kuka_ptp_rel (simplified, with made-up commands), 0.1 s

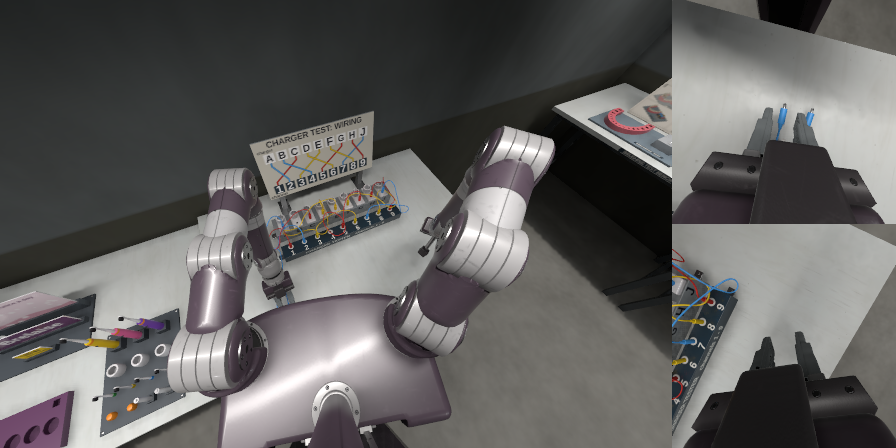R joints 37 27 37 113 0 -24 0, 366 -422 182, 37 -28 -89, -61 -80 0, 32. L joints -5 76 -1 122 41 16 159, 226 134 52, -48 -14 -86, -29 96 0, 32. Torso joints 846. Base. Camera 10 -12 907, 52 -8 -85, -15 -99 0

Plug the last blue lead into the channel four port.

L: PTP_REL {A1 -0.43, A2 1.26, A3 -0.12, A4 -1.27, A5 -1.19, A6 -0.06, A7 0.61}
